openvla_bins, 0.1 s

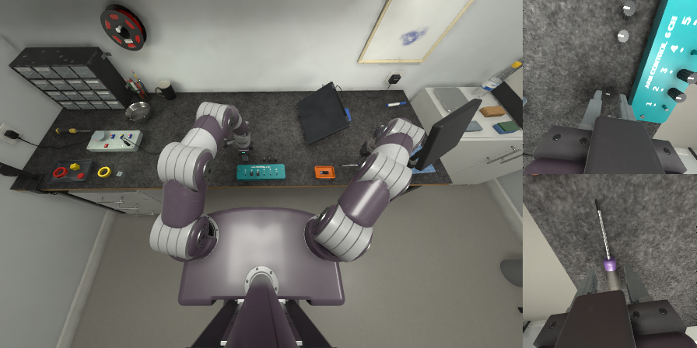R 539 -68 918, 14 43 89, -1 -90 43, 50. L -86 -98 942, 0 43 90, 1 90 -43, 30. Base. Head 0 64. Camera 856, 0 -43 -90

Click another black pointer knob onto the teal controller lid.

128 128 128 128 128 128 137 128 130 132 128 128 127 81 128 128 128 128 128
